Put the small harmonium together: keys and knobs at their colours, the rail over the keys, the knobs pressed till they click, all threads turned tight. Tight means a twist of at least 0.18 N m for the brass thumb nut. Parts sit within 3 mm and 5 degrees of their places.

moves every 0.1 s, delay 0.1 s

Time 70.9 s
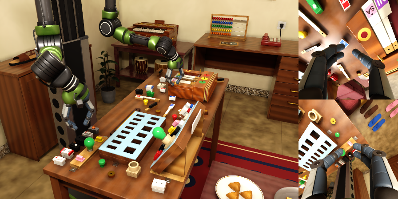C527 R438621449500600500412500452024t500479645i512520647m488520647e396573523 L537647599501600501596499529018t500518645i512483646m488483647e445573634

L488512447499543500500
L489517450499540500500
L490521456499536500500
L492523468499526501500
L495522481499516501500
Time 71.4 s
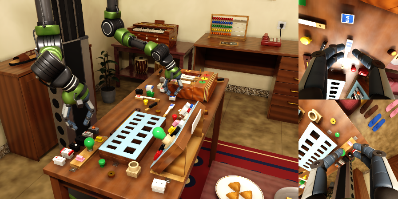C527 R438621449500600500412500452024t500479645i512520647m488520647e396573523 L532654578500600501596500470018t500518645i512483646m488483647e448574634

L498516491
L499509497499503500500
hold
hold
hold
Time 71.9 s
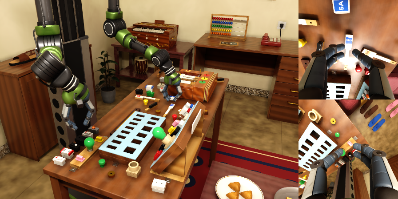C527 R438621449500600500412500452024t500479645i512520647m488520647e396573523 L531659574500600500592500461018t500518645i512483646m488483647e451574632

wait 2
L500506501
L500512501
L500517501
L500518500
L499517501
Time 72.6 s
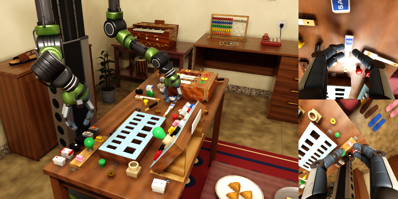C527 R438621449500600500412500452024t500479645i512520647m488520647e396573523 L531662574500600500592500461018t500518645i512483646m488483647e452574631

L500513501
L499508501
hold
hold
hold
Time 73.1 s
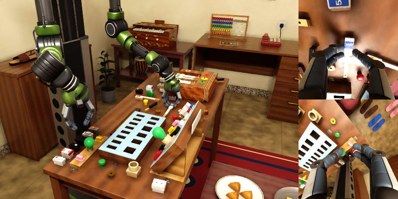C527 R438621449500600500412500452024t500479645i512520647m488520647e396573523 L531668574500600500592500461018t500518645i512483646m488483647e454574629

Lt500496500i500504500m500504500
Lm500505500
Lt500496500i500505500m500505500
Lt500495500i500505500m500505500
Li500505500m500505500
Lt500495500i500505500m500505500
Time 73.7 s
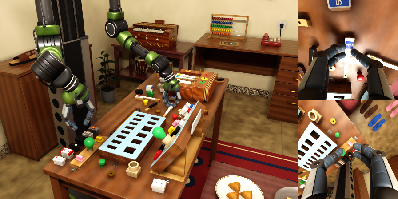C527 R438621449500600500412500452024t500479645i512520647m488520647e396573523 L531668574500600500592500461010t500514645i512488647m488487647e454574629

Lt500495500i500505500m500506500
Lt500498499i500502499m500502499
Lt500495498i500504498m500504498
Lt500493496i500505497m500506497
hold
L500501501
hold
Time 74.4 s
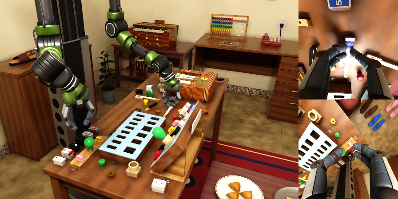C527 R438621449500600500412500452024t500479645i512520647m488520647e396573523 L531668574500600500592500461006t500512645i512489647m488489647e454574629

hold
L500495501
L500489501
L500485501
L499485501
L499489500
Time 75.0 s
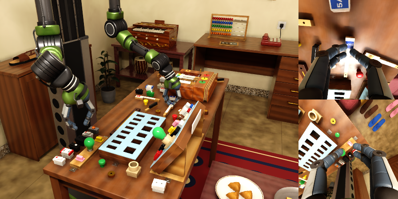C527 R438621449500600500412500452024t500479645i512520647m488520647e396573523 L531664574500600500592500461006t500512645i512489647m488489647e453574630

hold
hold
hold
L500489501
L500477501
L500462502
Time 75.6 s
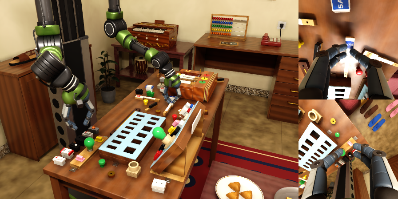C527 R438621449500600500412500452024t500479645i512520647m488520647e396573523 L531662574500600500592500461006t500512645i512489647m488489647e452574631

L500451504500498500500
L502444511500493500500
L504443521500485500500
L508453534500475500500
L510466546500467500500
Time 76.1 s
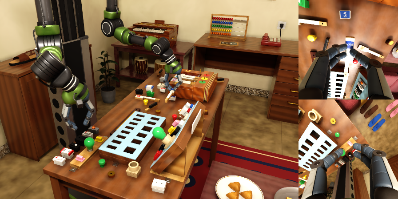C527 R438621449500600500412500452024t500479645i512520647m488520647e396573523 L532641577500600500595500468006t500512645i512489647m488489647e447574635

L513481554500462500500
L513491557500459500500
L514497558501458500500
L514499557501458500500
L514500557501458500500
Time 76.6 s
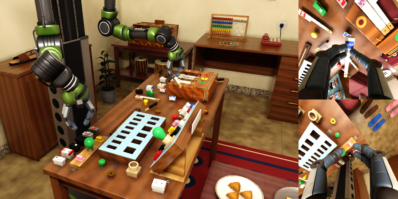C527 R438621449500600500412500452024t500479645i512520647m488520647e396573523 L537632599500600499597500522006t500512645i512489647m488489647e443573634

L513501557501458500500
L514502558501458500500
L514504557501459500500
L512512552501463500500
L510519544501469500500
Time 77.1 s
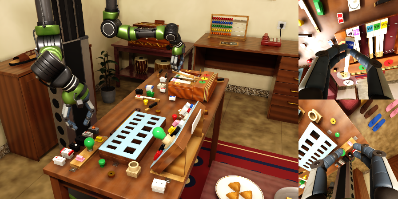C527 R438621449500600500412500452024t500479645i512520647m488520647e396573523 L544632623500600499566501576006t500512645i512489647m488489647e448574630

L507524529501479500500
L503524515
L501518505
L499510502
L499504501
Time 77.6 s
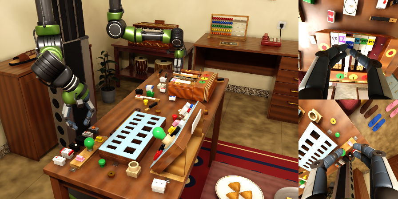C527 R438620449500600500412500452024t500479645i512520647m488520647e396573523 L547641635500600500541500591006t500512645i512489647m488489647e454574628

hold
hold
hold
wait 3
L499504500499500499500
L499509500
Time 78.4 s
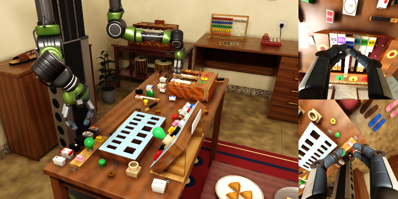C527 R438621449500600500412500452024t500479645i512520647m488520647e396573523 L547643635500600500541500591006t500512645i512489647m488489647e454574628

L499512500
L500511500
L500509501
L499507501
L499506501
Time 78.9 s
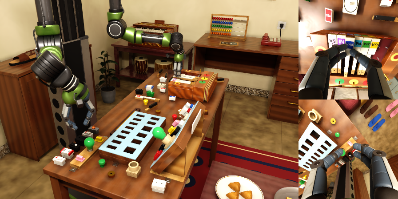C527 R438621449500600500412500452024t500479645i512520647m488520647e396573523 L547647635501600499541500591006t500512645i512489647m488489647e455574628

L499506500
hold
L500502500
hold
hold
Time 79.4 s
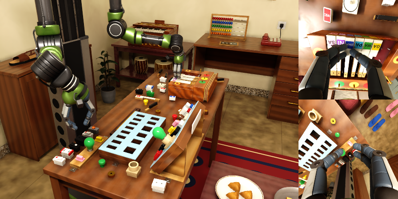C527 R438620449500600500412500452024t500479645i512520647m488520647e396573523 L547649635501600499541500591006t500512645i512489647m488489647e455574628

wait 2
Lt500496498i500503498m500503498
Lt500502499i500498499m500498499
Lt500505500i500494500m500494499
Lt500506500i500493500m500493500
Lt500505501i500495501
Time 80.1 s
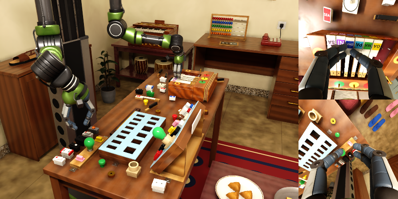C527 R438621449500600500412500452024t500479645i512520647m488520647e396573523 L547649635501600499541500591008t500514645i512488646m488488646e455574628

Lm500497500
hold
L499498501
L499490499
L499482493
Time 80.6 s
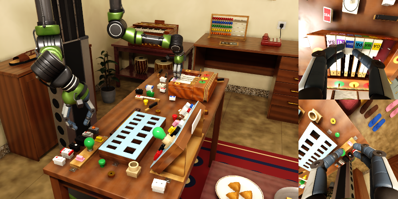C527 R438621449500600500412500452024t500479645i512520647m488520647e396573523 L547649635501600499541500591019t500518646i512483647m488483646e455574628

L500480477500502500500
L500484460500505500500
L500491446500506500500
L500496438500507500500
L501500435500507500500
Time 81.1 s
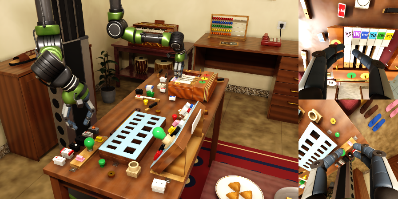C527 R438620449500600500412500452024t500479645i512520647m488520647e396573523 L547643620501600500545500589019t500518646i512483647m488483646e455574628

L501502435500507501500
L501502435499507501500
L500502435499507501500
L500502435499507500500
L500503435499507500500
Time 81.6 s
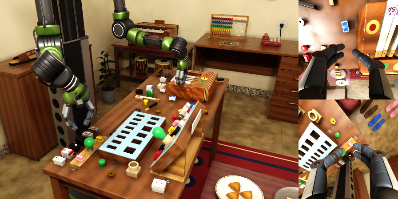C527 R438621449500600500412500452024t500479645i512520647m488520647e396573523 L547644591501600500555500584019t500518646i512483647m488483646e464574623

L500507436499507500500
L500512438499507501500
L500522446500506501500
L500531457500505500500
L500533474
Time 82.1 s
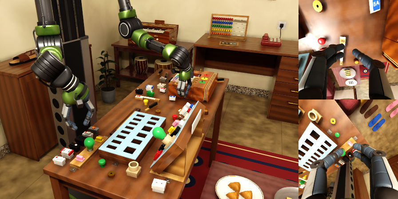C527 R438621449500600500412500452024t500479645i512520647m488520647e396573523 L547649565500600501563500578019t500518646i512483647m488483646e475570610

L499528487
L499518496
L499509500499500500500
L500503501
hold
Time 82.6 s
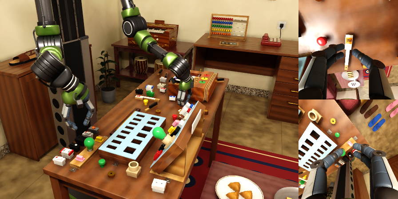C527 R438621449500600500412500452024t500479645i512520647m488520647e396573523 L547659559500600500564500577019t500518646i512483647m488483646e481567602

hold
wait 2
L500505501
L500512501
L500517501
L500518501
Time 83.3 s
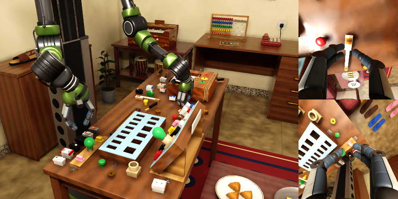C527 R438621449500600500412500452024t500479645i512520647m488520647e396573523 L548661559500600500564500577019t500518646i512483647m488483646e482567601

L499516501
L499512501
L499507501
L499503501
hold
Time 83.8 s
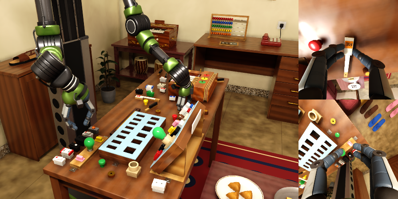C527 R438621449500600500412500452024t500479645i512520647m488520647e396573523 L548668559500600500564500577019t500518646i512483647m488483646e486564598

hold
hold
Lt500495500i500506500m500504501
hold
Lt500495500i500506500m500504500
Lt500495500i500501500m500506500
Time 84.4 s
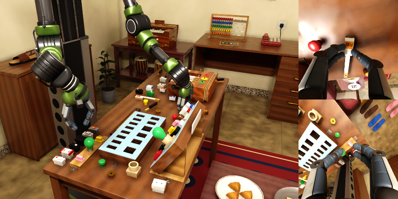C527 R438621449500600500412500452024t500479645i512520647m488520647e396573523 L548668559500600500564500577012t500515646i512486647m488485647e486564597

Lt500495500m500506500
Lt500494500i500500499
Lt500494499m500506499
Lt500499499m500507499
Lt500496498i500503499m500505498
Lt500493497i500505499m500507497
Lt500491496i500506498m500507496
Lm500507497
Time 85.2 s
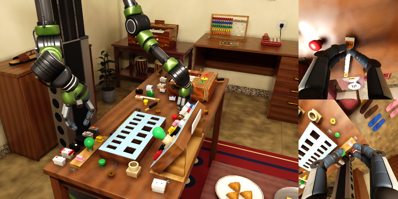C527 R438621449500600500412500452024t500479645i512520647m488520647e396573523 L548667559500600500564500577006t500512646i512489646m488489647e486564598

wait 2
L500495501
L500490501
L500485501
L499485501
L499489502
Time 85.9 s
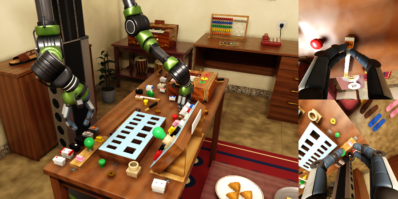C527 R438621449500600500412500452024t500479645i512520647m488520647e396573523 L548665559500600500564500577006t500511646i512488646m488489647e484565599

hold
hold
hold
L500489501
L499476501
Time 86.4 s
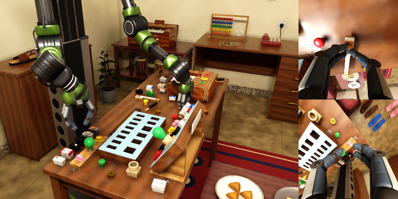C527 R438621449500600500412500452024t500479645i512520647m488520647e396573523 L548662559500600500564500577006t500511646i512488646m488489647e483566601

L499459502
L499448505
L500442515500499500500
L501443527500498500500
L503454542500496501500
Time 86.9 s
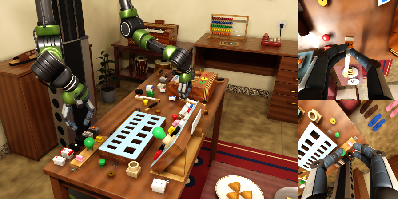C527 R438621449500600500412500452024t500479645i512520647m488520647e396573523 L548646561501600500564500577006t500511646i512488646m488489647e477570607

L504468554500496501500
L505482564500495500500
L505492568500495500500
L505497569500494500500
L505499568501494500500
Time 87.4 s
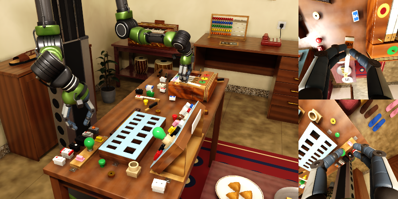C527 R438621449500600500412500452024t500479645i512520647m488520647e396573523 L550632583500600499559501581006t500511646i512488646m488489647e469573619

L506500568501494499500
L505500568501495499500
L505500569501495500500
L505499569501494500500
L505500569501494500500
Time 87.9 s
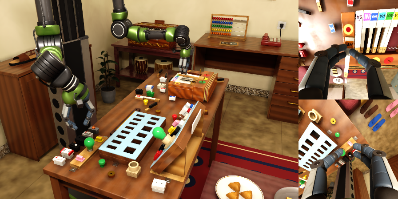C527 R438621449500600500412500452024t500479645i512520647m488520647e396573523 L553632613500600499552501585006t500511646i512488646m488489647e462574626

L505500568500494499500
L505500568500495499500
L505502567501495499500
L505510562501495500500
L504517553501495500500
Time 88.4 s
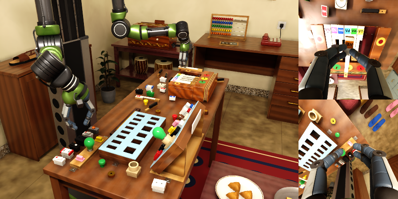C527 R438620449500600500412500452024t500479645i512520647m488520647e396573523 L555633642500600499544501590006t500511646i512488646m488489647e461574628

L502523534
L500524517
L500518505
L500510501
hold
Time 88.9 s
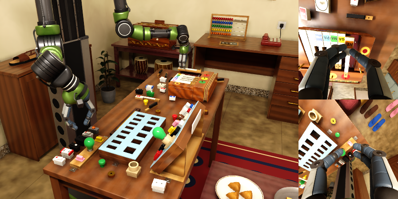C527 R439620449500600500412500452024t500479645i512520647m488520647e396573523 L557641657500600499541501591006t500511646i512488646m488489647e465574629

hold
hold
hold
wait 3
L499504500
L498509500
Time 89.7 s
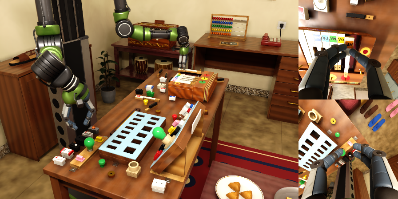C527 R438620449500600500412500452024t500479645i512520647m488520647e396573523 L557642656500600500541500591006t500511646i512488646m488489647e465574629

L498512501500500499500
L499512501
L499510501
L499508500
L499506500
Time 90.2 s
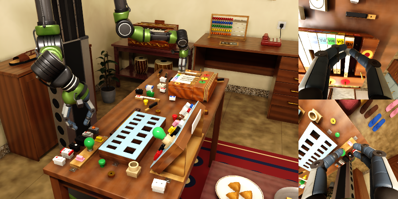C527 R438620449500600500412500452024t500479645i512520647m488520647e396573523 L556647656501600500541500591006t500511646i512488646m488489647e465574629

L499506500
hold
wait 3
Lt500493497i500504498m500507497
Lt500498498i500500499m500502498
Lt500505499i500496500m500496499
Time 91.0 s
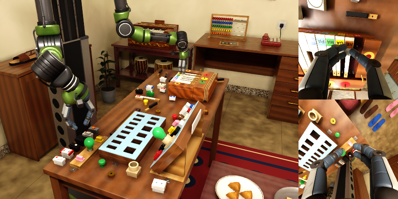C527 R438620449500600500412500452024t500479645i512520647m488520647e396573523 L556649656501600500541500591006t500511646i512488646m488489647e465574629

Lt500507500i500495501m500495500
Lt500507501i500495501m500494500
Lm500496500
Lm500498500
hold
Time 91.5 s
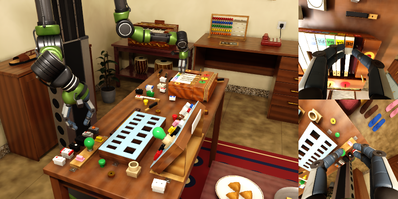C527 R438620449500600500412500452024t500479645i512520647m488520647e396573523 L556649656501600500541500591017t500518646i512483647m488483647e465574629

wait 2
L499494501
L499484501
L500470501
L499457501
L500446500
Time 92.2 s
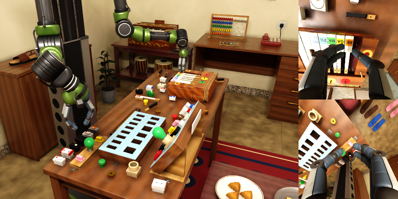C527 R438620449500600500412500452024t500479645i512520647m488520647e396573523 L556645657501600500541500591019t500518646i512483647m488483647e464574629

L499439500
L499436500
L499435500
L498435499
L495435498
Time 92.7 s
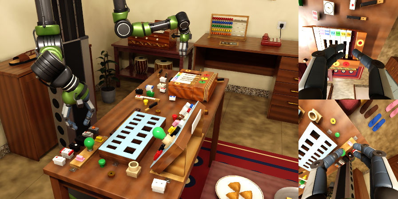C527 R438621449500600500412500452024t500479645i512520647m488520647e396573523 L556619656501600500541500591019t500518646i512483647m488483647e464574629

L488438492
L477445484
L465457476
L456471469
L450484464500499501500
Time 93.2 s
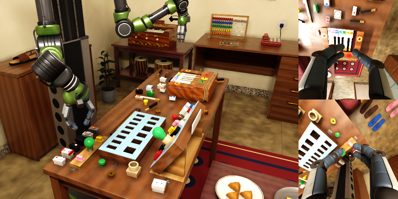C527 R439620449500600500412500452024t500479645i512520647m488520647e396573523 L550594652501600500541499591019t500518646i512483647m488483647e464574629

L447493462
L448498461500500500500
L450499459500502497500
L453499455499504494500
L457498451498506492500
